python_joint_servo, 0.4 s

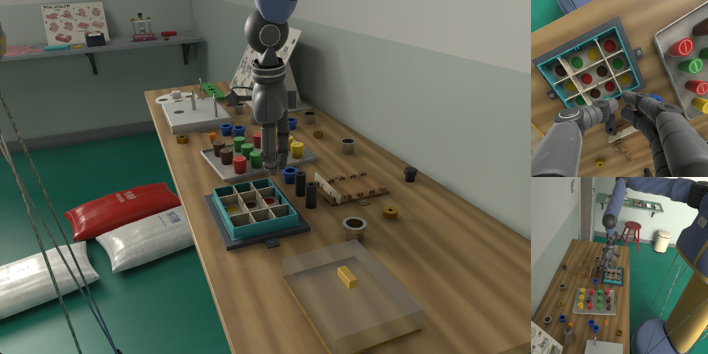R joints 82 57 -110 123 -64 -20 108, 565 -295 94, 6 6 -100, 72 69 8, 4, tips 0 -14 176, 15 13 178, -15 13 178. Torso joints 883. Camera 92 -931 460, 52 73 -45, 80 -59 -4
arm.servo_j([1.426, 0.994, -1.926, 2.145, -1.121, -0.353, 1.883])
arm.gripper.move(0.004)
arm.move_thumb(0.000, -0.014, 0.176)
arm.move_index(0.015, 0.013, 0.178)
arm.move_middle(-0.015, 0.013, 0.178)
torso.move(0.883)

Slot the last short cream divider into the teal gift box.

arm.servo_j([1.416, 0.992, -1.887, 2.074, -1.142, -0.340, 2.147])
arm.move_thumb(0.000, -0.015, 0.176)
arm.move_index(0.015, 0.013, 0.179)
arm.move_middle(-0.015, 0.012, 0.178)
